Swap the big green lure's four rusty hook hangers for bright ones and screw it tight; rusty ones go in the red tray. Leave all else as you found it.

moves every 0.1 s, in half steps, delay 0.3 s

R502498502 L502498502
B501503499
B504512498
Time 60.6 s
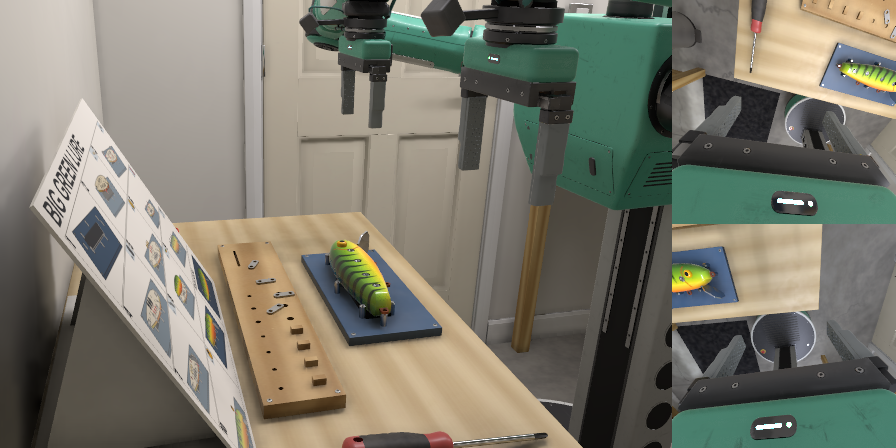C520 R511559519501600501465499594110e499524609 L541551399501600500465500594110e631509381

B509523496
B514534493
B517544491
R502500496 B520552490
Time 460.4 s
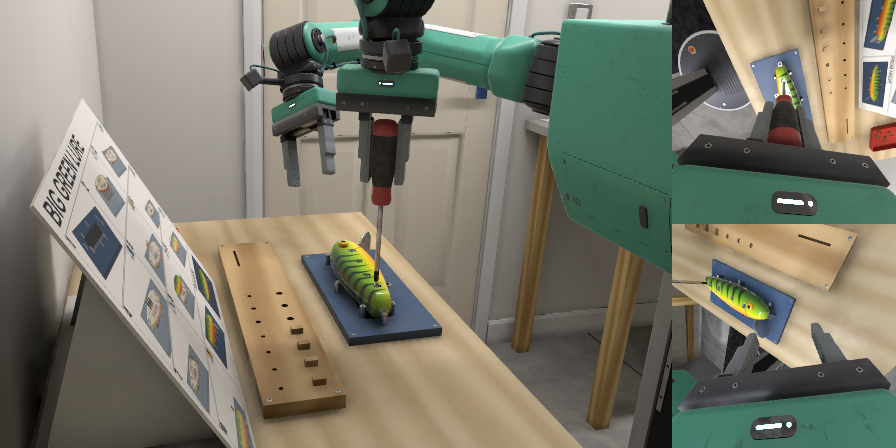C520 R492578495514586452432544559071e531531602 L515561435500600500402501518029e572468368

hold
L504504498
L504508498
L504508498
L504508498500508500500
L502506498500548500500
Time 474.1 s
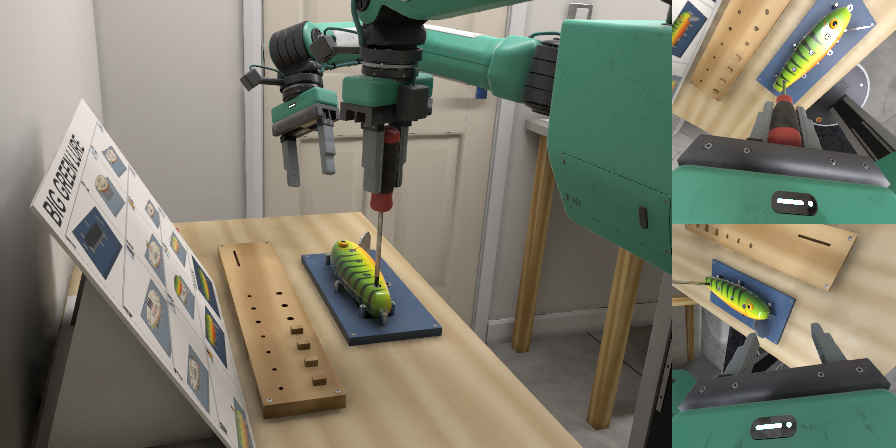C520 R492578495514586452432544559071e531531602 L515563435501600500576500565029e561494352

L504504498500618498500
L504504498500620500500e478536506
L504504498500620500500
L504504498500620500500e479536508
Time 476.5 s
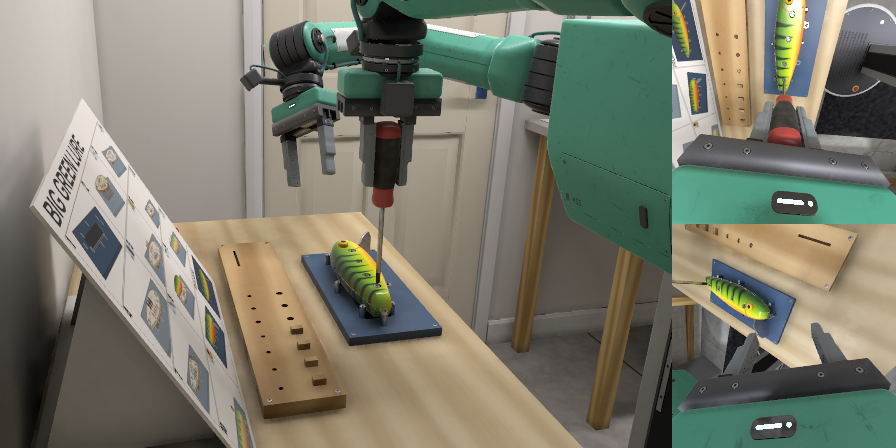C520 R492578495514586452432544559071e531531602 L516562434501600500595499530029e559498350

L504498500500382500500e502464530
L504500500500380500500
L502498500500380500500e503462536
L502498500500382502500
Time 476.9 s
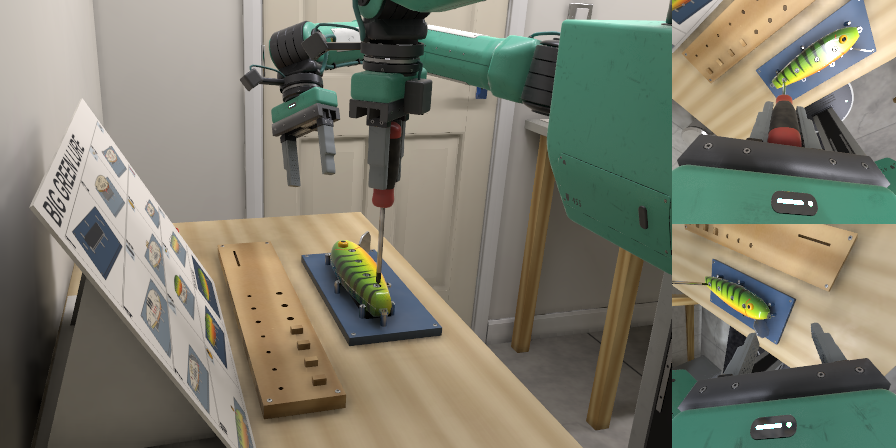C520 R492578495514586452432544559071e531531602 L516562434501600500537500593029e563490353

L502498500500382502500e505462542
L504500500500382500500
L502498500500382500500e506460548
L500500498500390500500
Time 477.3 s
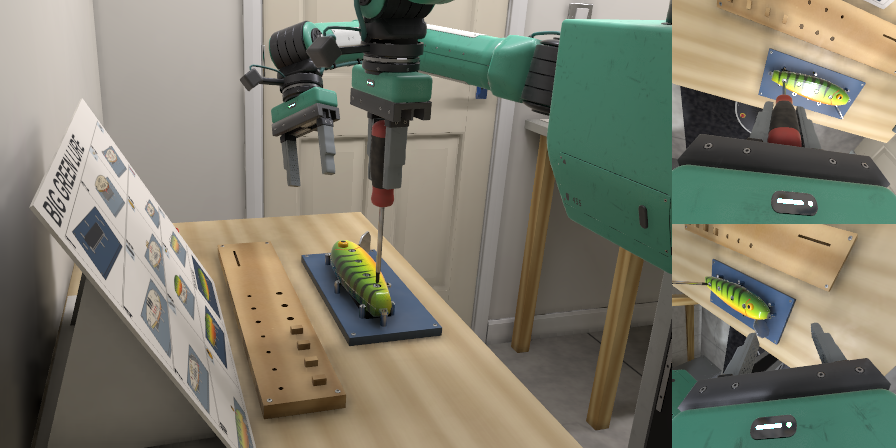C520 R492578495514586452432544559071e531531602 L516562435501600500460501592029e566481358

L502498498500430500500
hold
L504500498500496502500
hold
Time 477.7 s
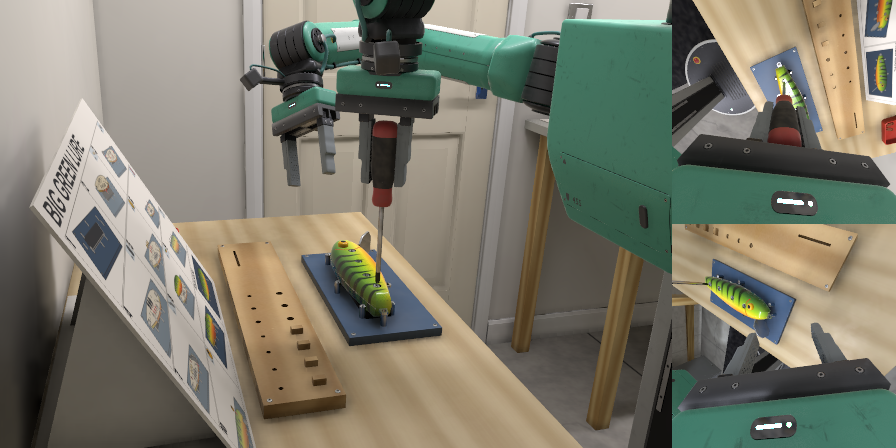C520 R492578495514586452432544559071e531531602 L516562435501600500403501523029e571471366

hold
L502504500
L502508498
L502510498
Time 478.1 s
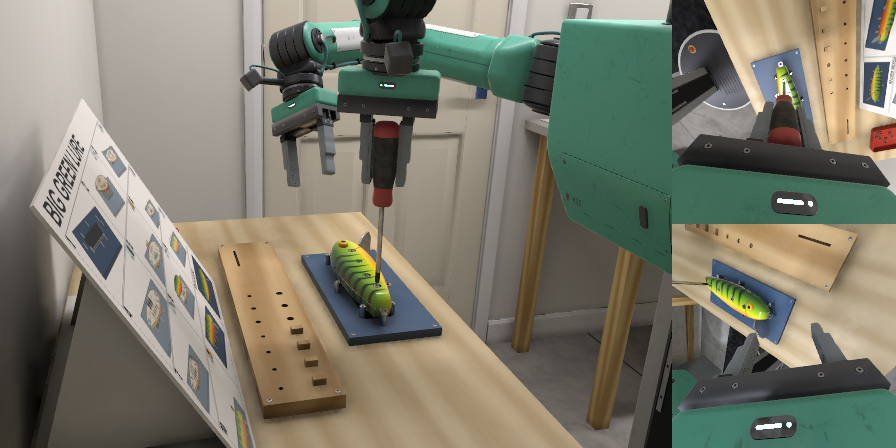C520 R492578495514586452432544559071e531531602 L516562435501600500402501518029e571470367

L504510498500508500500e481510514
L504506498500550500500e474526498
L504506496500594500500
L504506496500616498500e461556471
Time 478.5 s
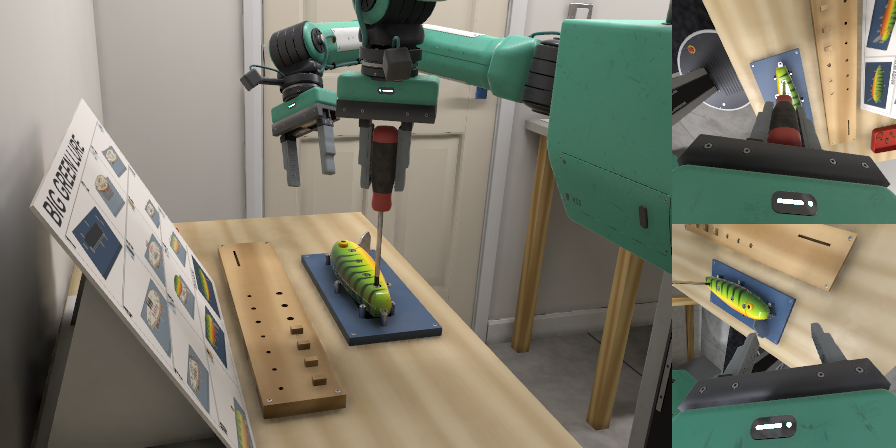C520 R492578495514586452432544559071e531531602 L515563435501600500402501519029e571470367

L504506496502620498500
L504506496500620500500e466554481
L504506498500620500500
L504506498500620500500e467552489
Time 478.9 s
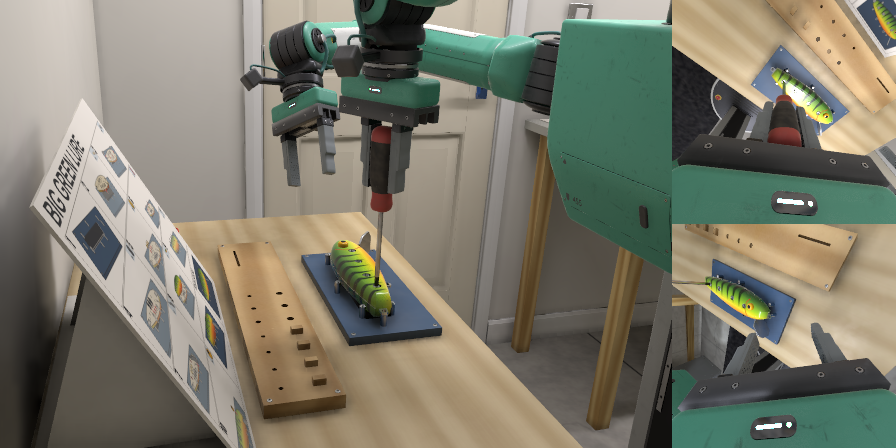C520 R492578495514586452432544559071e531531602 L516563435501600499428501569029e568477362

L504506498500618498500
L504506496500620498500e471550490
L504506496500620498500
L504506496500620500500e474546496
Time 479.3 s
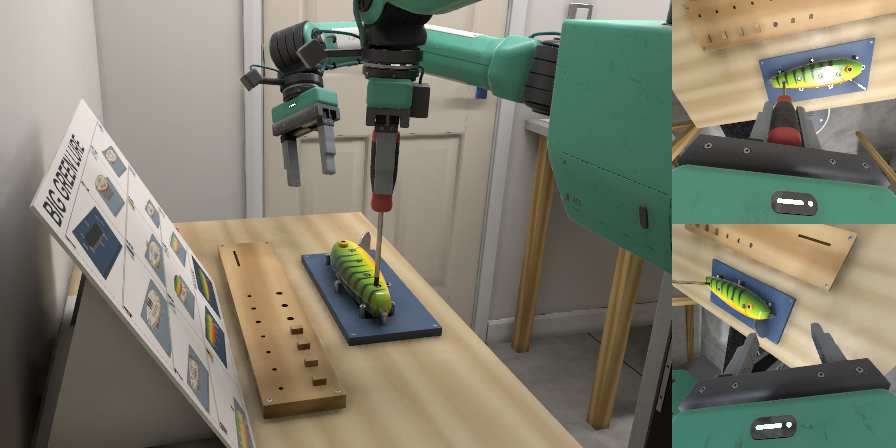C520 R492578495514586452432544559071e531531602 L516563435500600500519500598029e564486356

L504506498500620500500
L504506498500620498500e474542502
L504506498500620498500
L504506498500620500500e476540504
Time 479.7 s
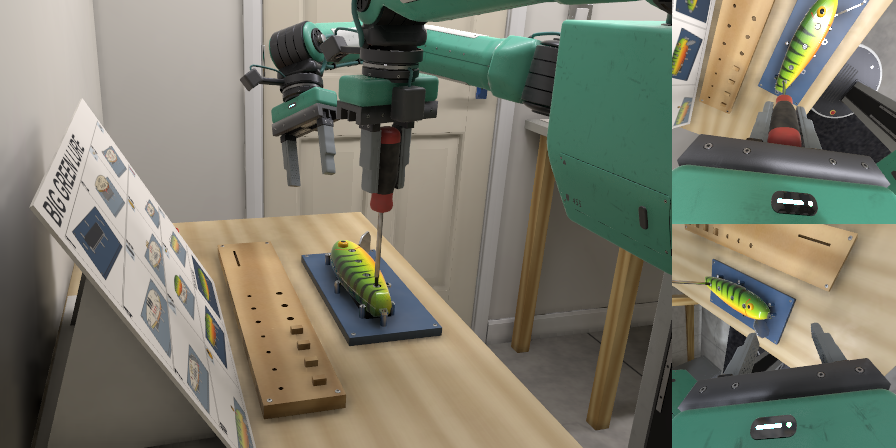C520 R492578495514586452432544559071e531531602 L516563434500600500588500547029e560495352

L504506498500620500500
L504506498500622500500e476538506
L502506498500622498500
L502506498500620498500e477538510
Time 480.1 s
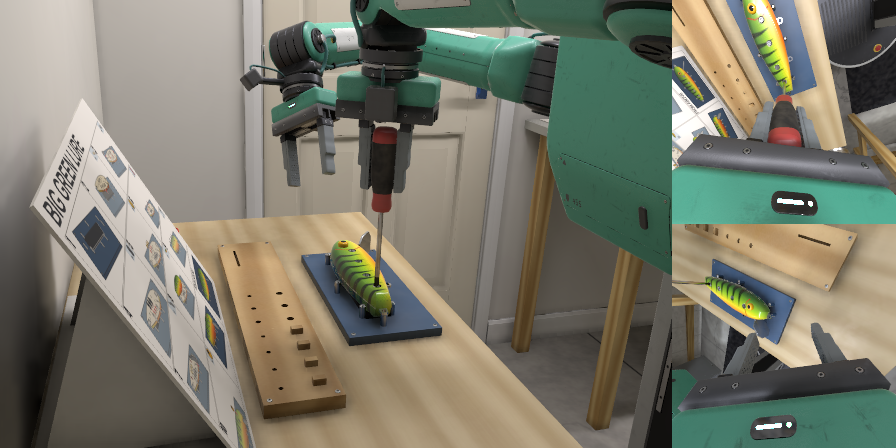C520 R492578495514586452432544559071e531531602 L515563434500600500592500461029e558503350

L504506498500614500500
L506506498500574500500
hold
hold
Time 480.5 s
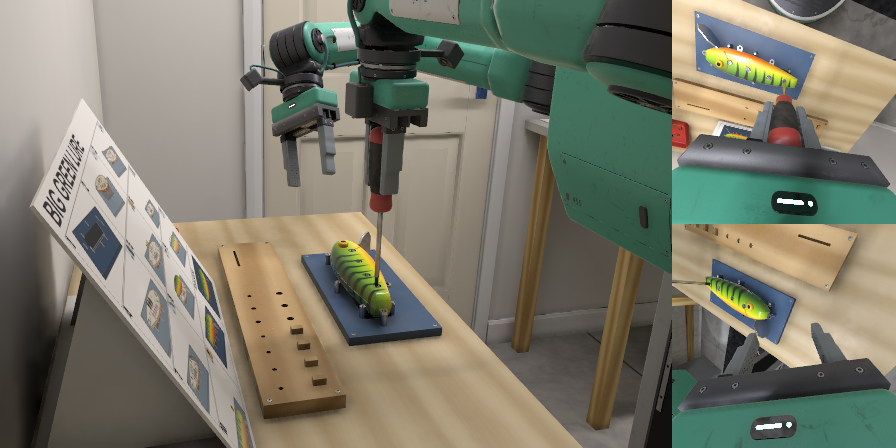C520 R492578495514586452432544559071e531531602 L515563435501600500529500404029e555509349

hold
L504504498498496498500
L502502498498488498500
L502500498500488500500e491494515
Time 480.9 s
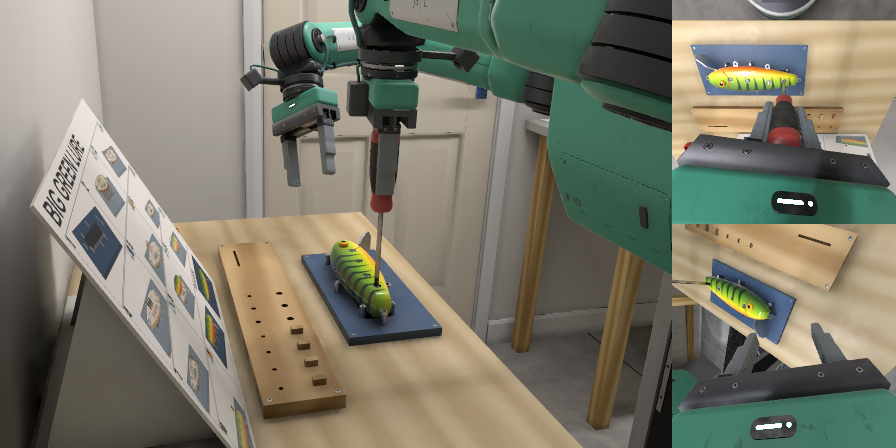C520 R492578495514586452432544559071e531531602 L515563434500600500509500400029e555512348

L504496498
L504492498
L504490498
L504492500
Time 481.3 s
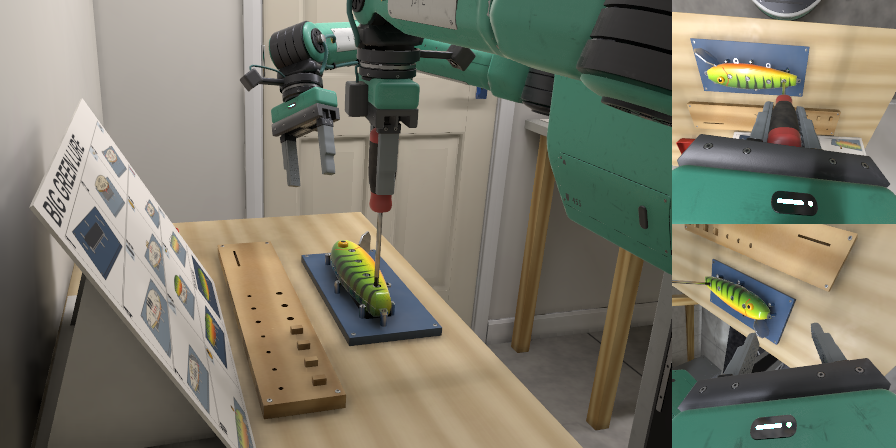C520 R492578495514586452432544559071e531531602 L515563435501600500516500401029e555511349

hold
hold
L502500498
hold
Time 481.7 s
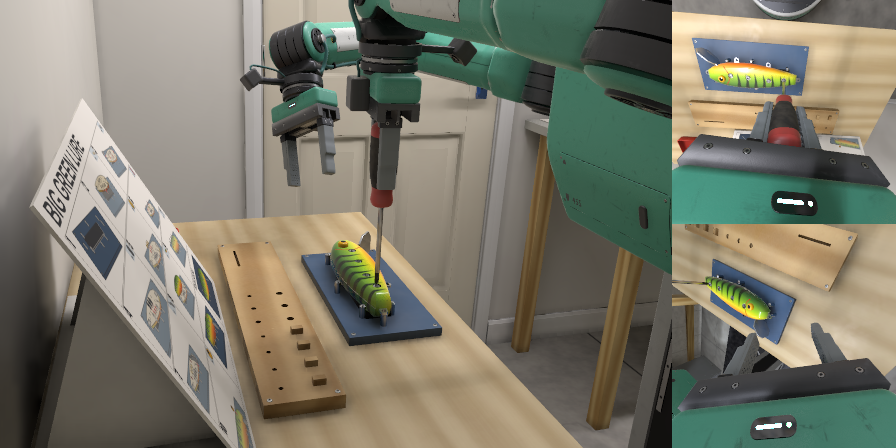C520 R492578495514586452432544559071e531531602 L515562435501600500516500401029e555510349

hold
R504500498500500500478 L504480498500498500500
R504498496 L507464493502488500500
R511492483501510492500 L514472479512454497500
R519486466505524482500 L519490462520420494500e536506455
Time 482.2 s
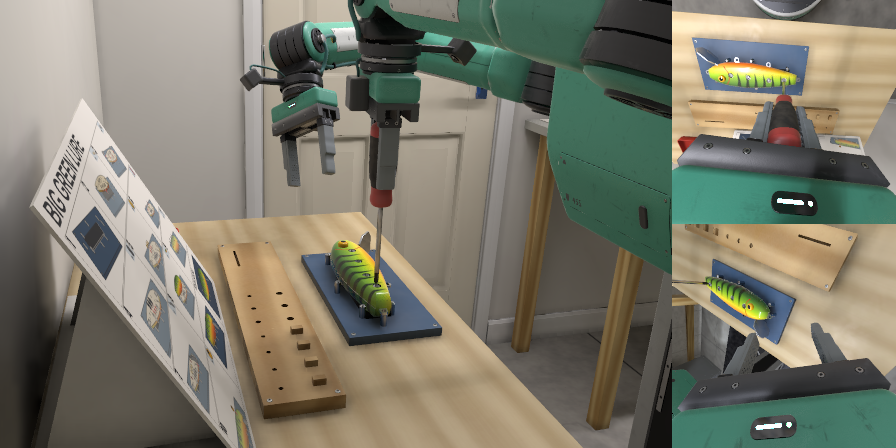C520 R492578495514586452432544559071e531531602 L515562434501600500516500401029e555510349

R533476437505542467500 L522502454525404492500e550510444
R541468418507558457500 L522506454525400492500e554512443
R545464412508564451500 L522508454525398488500e556516445
R547462412508566449500 L522508456527400482500e556520449
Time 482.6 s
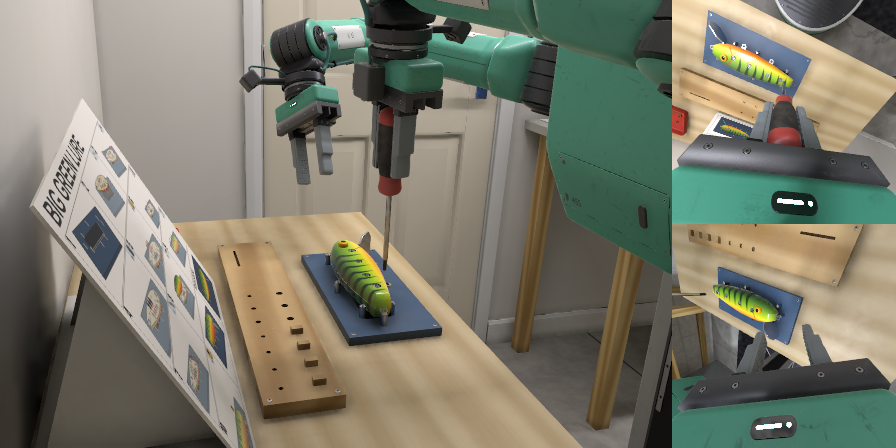C520 R494576490516586451445549568049e529530600 L518557429501599510555508417029e561509342

R547462412508566449500 L522508456528402478500e558522453
R545462410508566449500 L522508456528402474500e559522457
R545462408508566449500 L522506454530404469500e561522461
R545462408506566451500 L522506454531408465500e563524463
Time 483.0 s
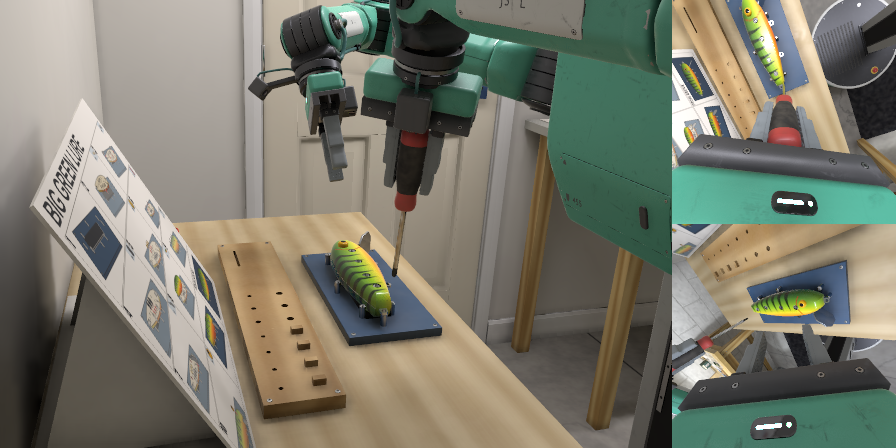C520 R502569473522582448494555583049e521523589 L521558421498596527595511471029e576512328

R545462410506566451500 L522508454533410461500e563526467
R545462410508566449500 L522508454533410457500e560526473
R543466408508564451500 L522506454534414451500e560528475
R540470406506558455500 L522506454536416449500e560526479
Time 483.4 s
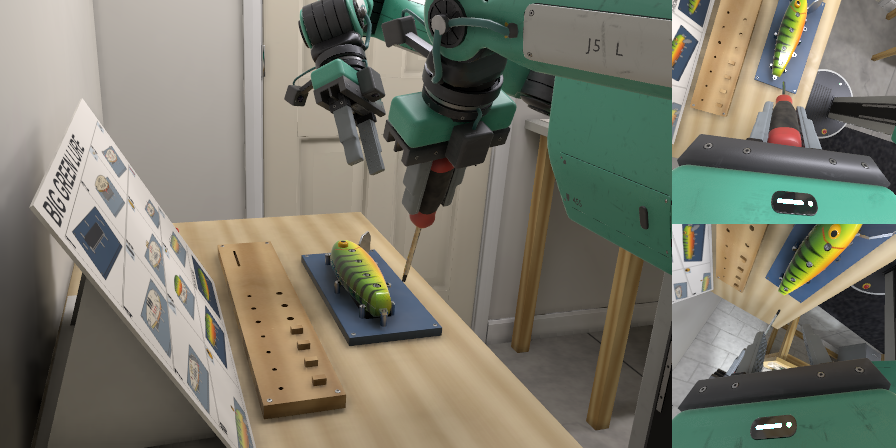C520 R511561453524577441553541574049e515513577 L525560411493590544590487541029e593517317

R538482407505546465500 L522506454536418449500e563522483
R536498405502532478500 L521506458534426451500
R534512405501518488500 L515504467527442460500
R529520409e490488404 L510502477518462472500
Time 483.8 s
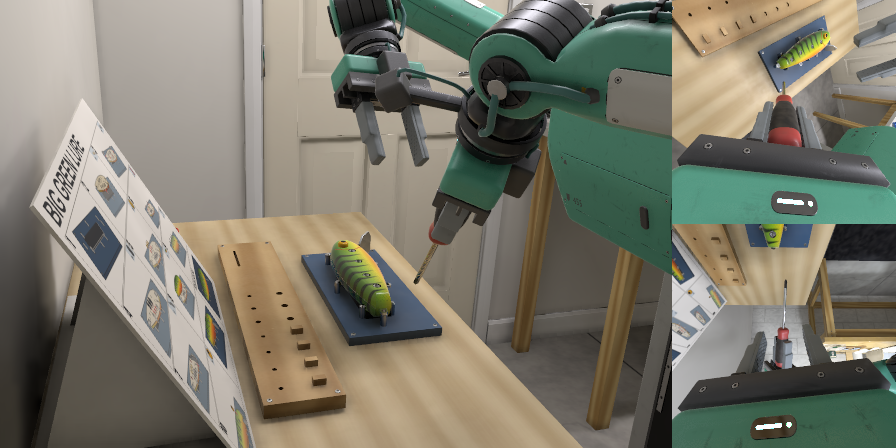C520 R520553431521572434593507537049e513498560 L530562401489578561527443578029e610523311

R522520432e492498426 L505502488509482487500
R516512456e492508454 L504500496504494498500
R508506479e490514481
Re490516497
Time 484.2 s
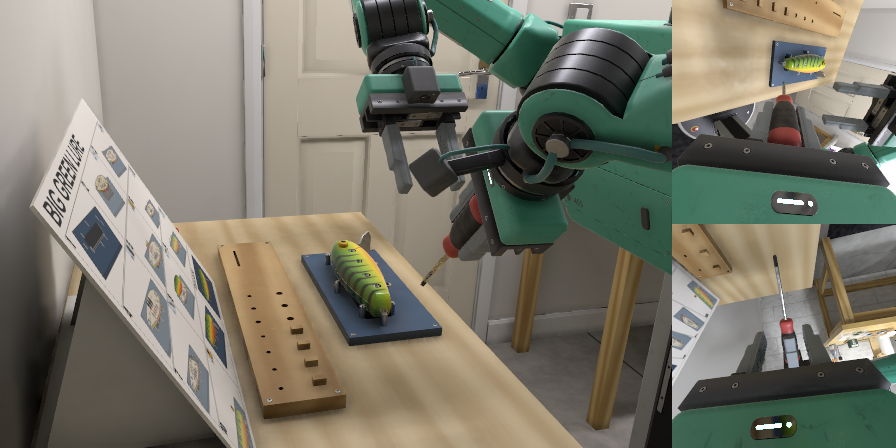C520 R526556411519571433596499526049e512489538 L532563394484571568482430569029e622527308

hold
R504500498
hold
hold
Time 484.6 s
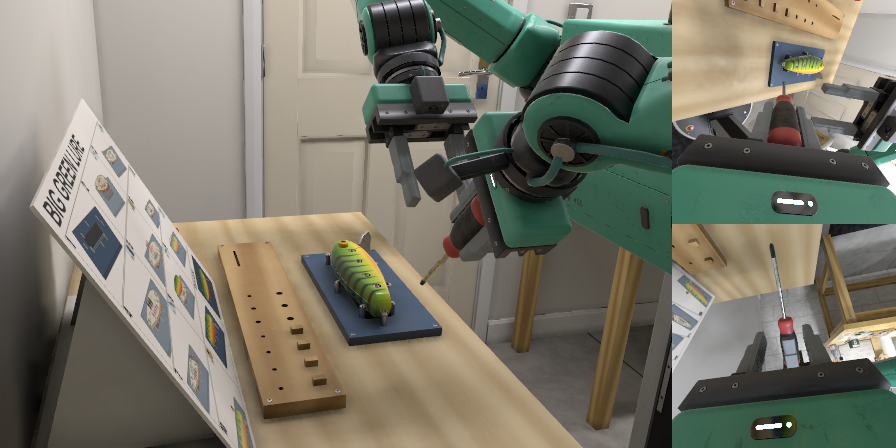C520 R527557407519571432597500526049e512488532 L532562394483571569481429568029e623528308

R509512485
R512528471
R517540458500502498500
R516544455
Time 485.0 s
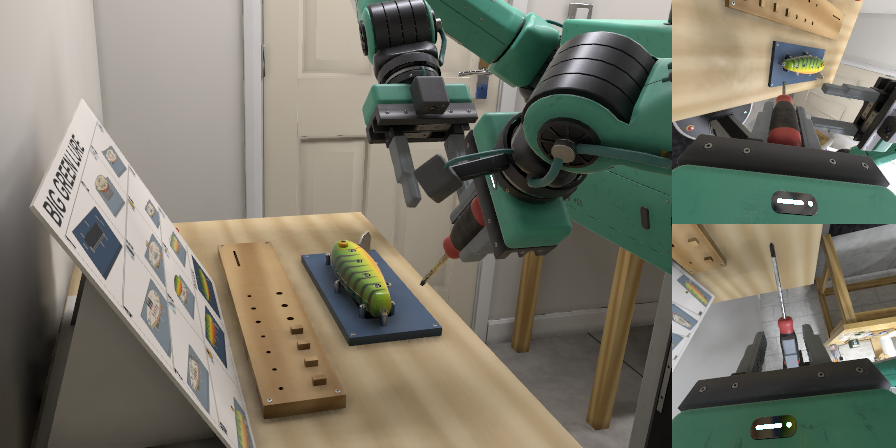C520 R527557407519571432596500526049e512488531 L532563394483571569481429568029e623528308

R513536465
R510520479
R505508492
hold
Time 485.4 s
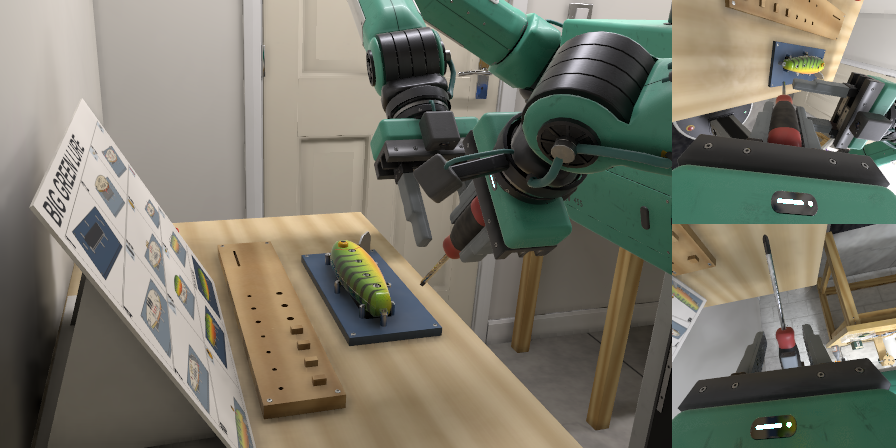C520 R530566398519571432597499526049e512489521 L532563394483571569481429568029e623528308

hold
hold
R504500498500500500460
R504500498500500500460
R504500500500500502460
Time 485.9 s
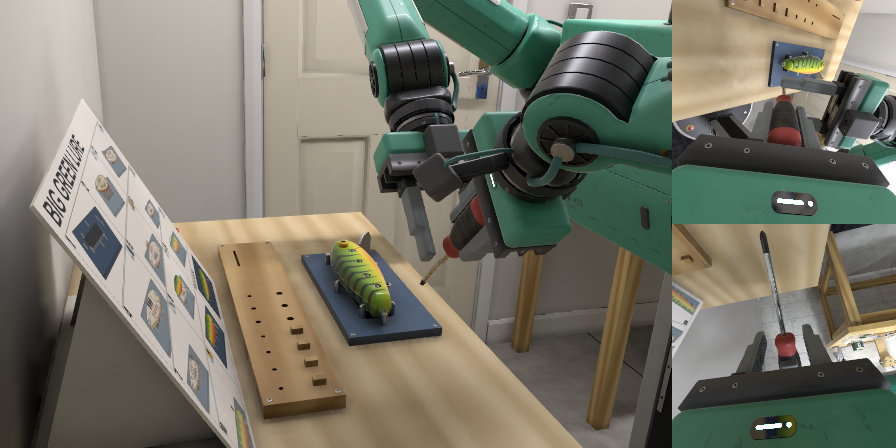C520 R530568397519571432597499526049e512489517 L532563394483571569481429568029e623528308

R504500500500500502473
hold
L504500498500500498500
hold
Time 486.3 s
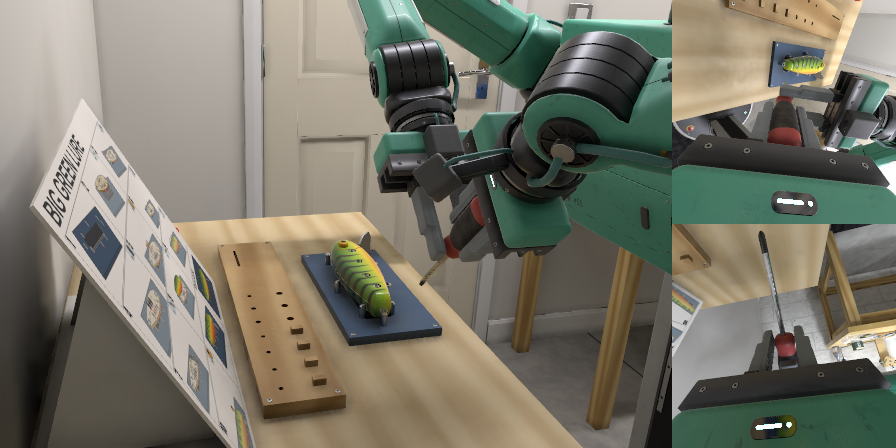C520 R530568397519571432597499526027e512489517 L532563394483571569481429568029e623528308

hold
L502500498500500500521
hold
hold
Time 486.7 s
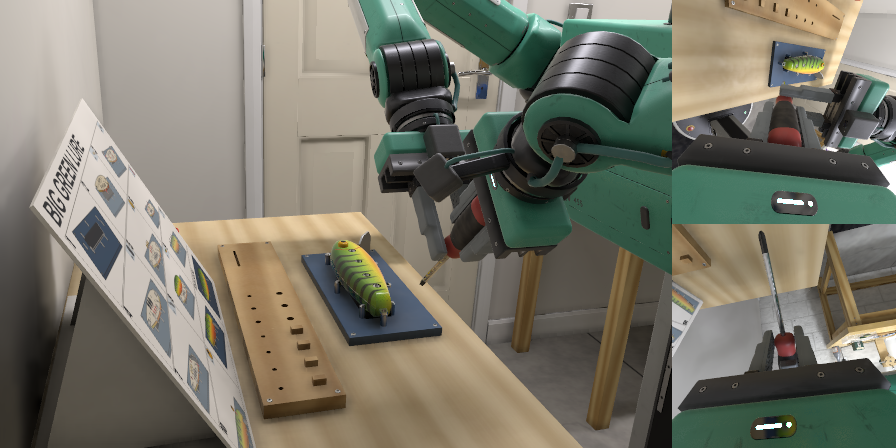C520 R530568397519571432597499525027e512489517 L533563394483571569481429568029e623528308

L504500500
L505494494
L508482481
L513464461
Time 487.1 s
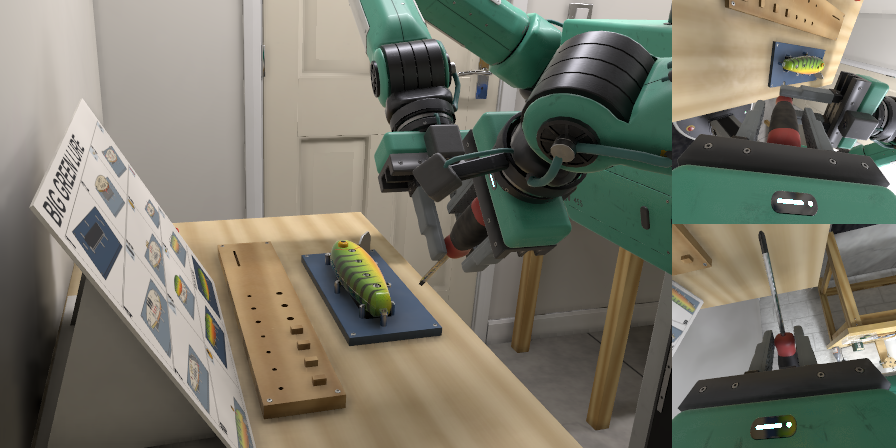C520 R530568397518571432597500526027e512489517 L532563394483571569481429568050e623528308

L519446440
L526442426
L529454413
Re485528509 L522472428
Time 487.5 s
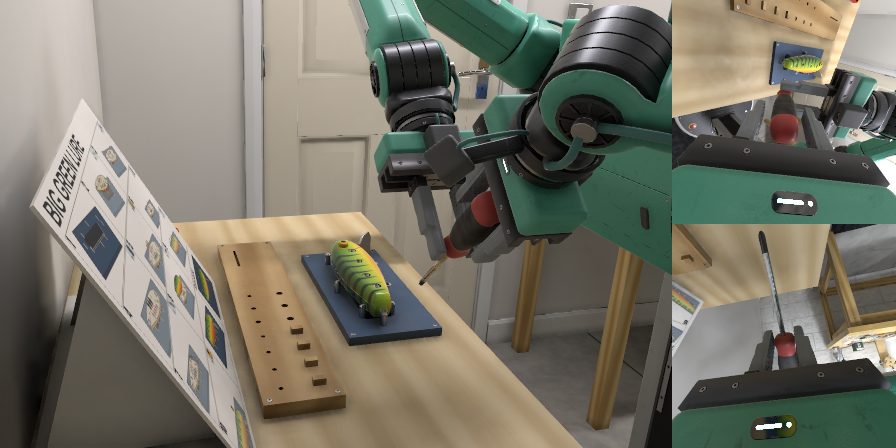C520 R530568397518571432597500526027e512489517 L534557388483571569481429568050e626528308

Re473546516 L511488465
Re464564521
Re460576523 L502502500
R504498498e462584521
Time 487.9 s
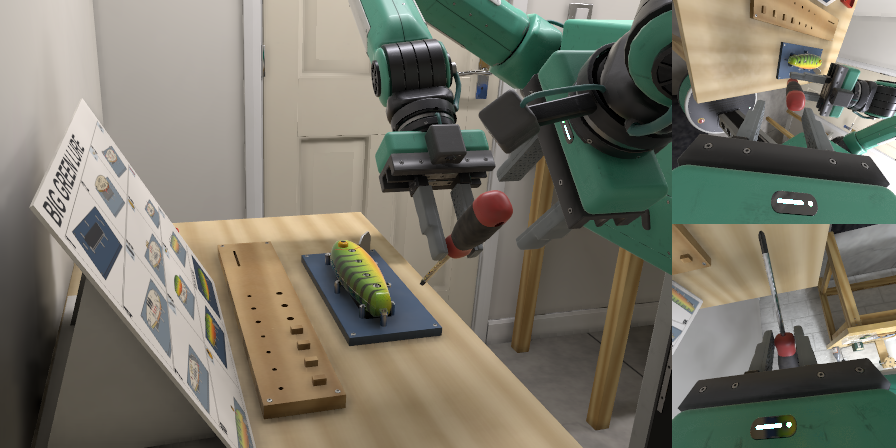C520 R531568396518571432597500526027e512489517 L538548373482570569481429568050e636530307

Re463588519
Re467592517
Re471594514
Re475600512 L502500500
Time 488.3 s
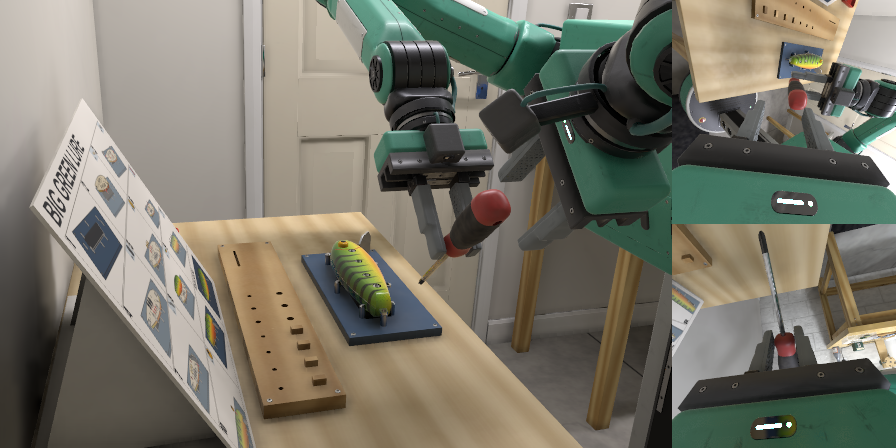C520 R530568397518571432597500526027e506501521 L538548373483571569481429568050e636530307

Re479602510
R502500498e484602505
Re490602501
R504500498e496600496 Le484496499
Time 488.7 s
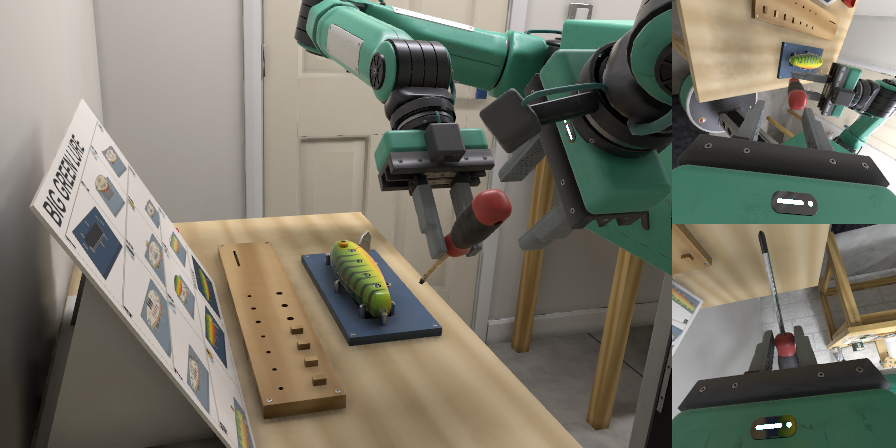C520 R530568397518571432597499526027e500519523 L538548373483571569481429568050e636530307

Re501600492
R501504492504508498500e503570486 L510500473e498494500
R501512484511520491500e504526476 L522496432
R502520472525536484500 L532494403500498502500
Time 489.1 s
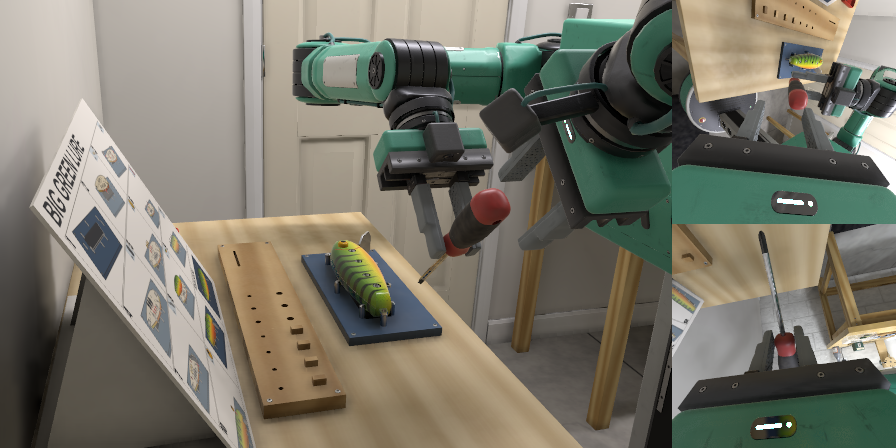C520 R530568397519571432597499526027e498539522 L538548373483571569481429568050e636530307

R501530460538552477500 L534498397
R500536452544564474500 L532498399
R498538452544568474500 L530498401
R496538454540572479500 L525498420
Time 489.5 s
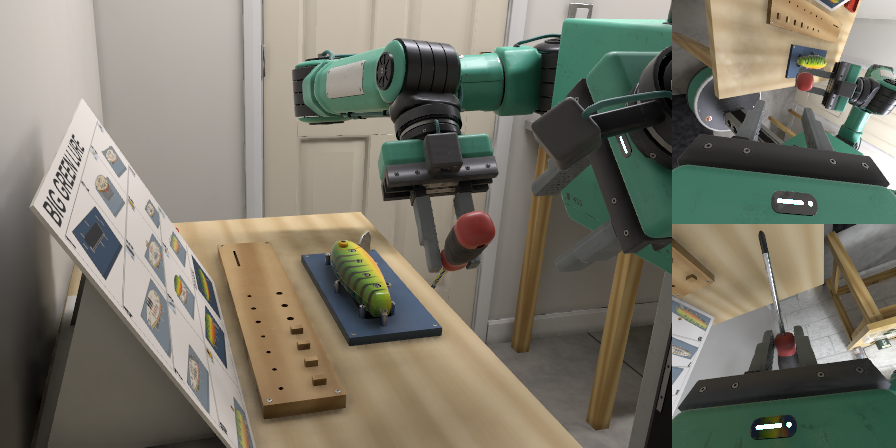C520 R530571393513578439599488505027e499545515 L542547358482570569481429568050e642532308

R498536456539574485500 L519498444
R498536456537576489500 L511498469
R498534454536578493500 L507500487
R498546456534574497500
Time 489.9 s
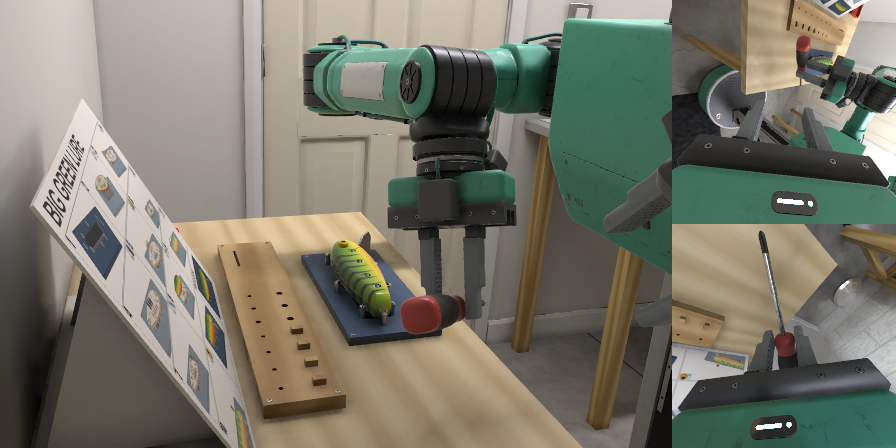C520 R528579382503593463583477450027e504538494 L547547339482570569481429567050e648535308

R501560460532568499500
R502574474522548500500
R503584488508522499500 L502500498
R500570498500506500500
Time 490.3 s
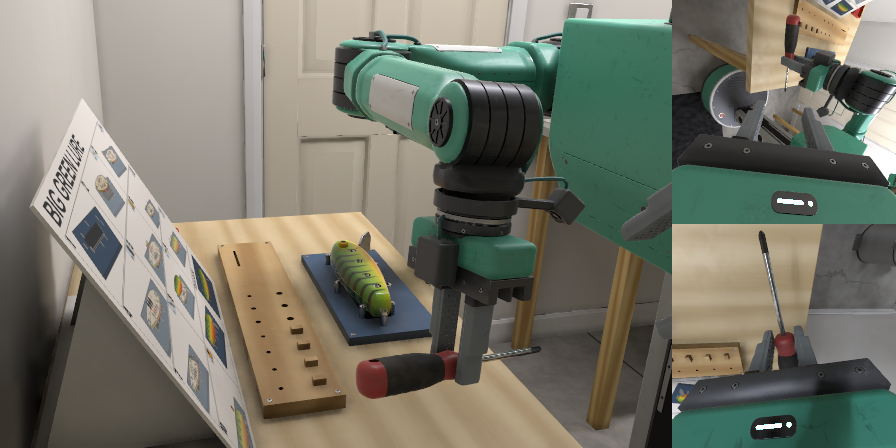C520 R528587374495599487547491412027e515534472 L548547337482570569481429568050e649535309

R500542500
R504518500
R506510498
R504506498
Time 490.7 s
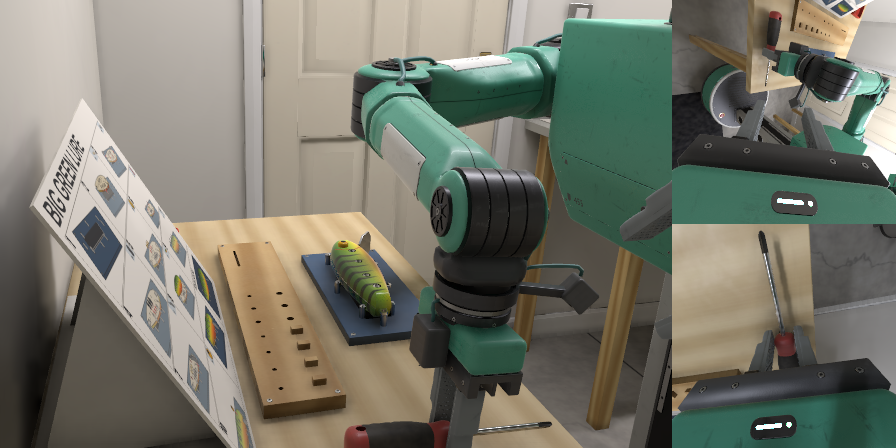C520 R527604371494600498526500403027e521541463 L548547337482571569481429568050e648535308

hold
hold
hold
R502500500500500500524
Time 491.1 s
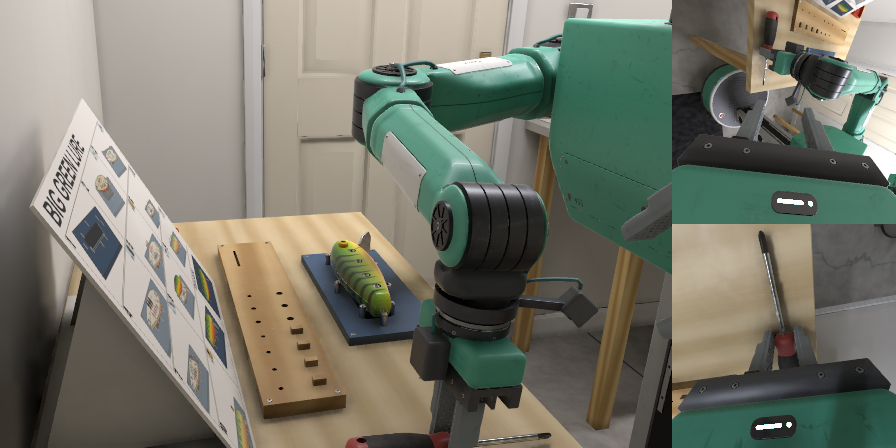C520 R528606371494600498526500404027e521543463 L548547337482570569481429568050e649535308

hold
hold
hold
R502496500
R502482500
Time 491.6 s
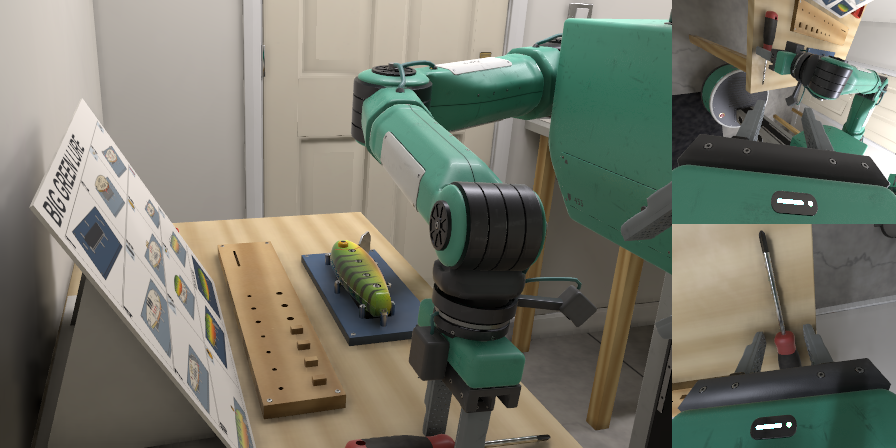C520 R528606371494600498526500404051e521543463 L548547337482570569481429568050e648535308

R502466502
R505444508502500500500
R507426513
R512422525
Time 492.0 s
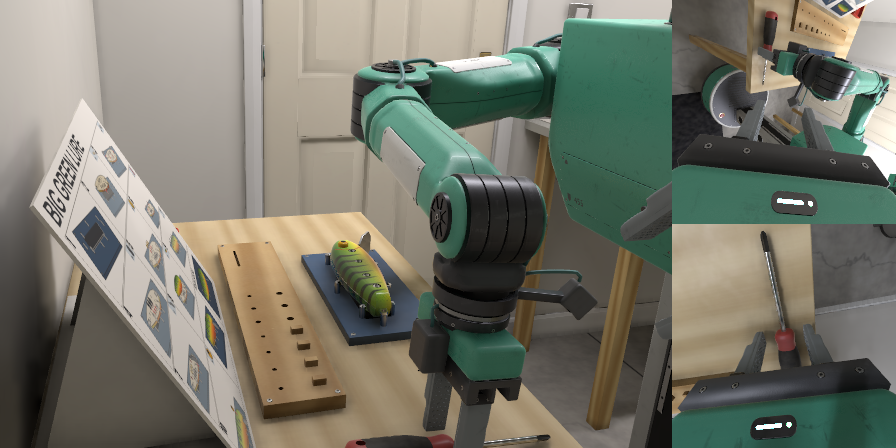C520 R527603371494600498526500404051e521542464 L548547337482570569481429568050e648535308

R515426537
R517428539
R517434537
R514450529
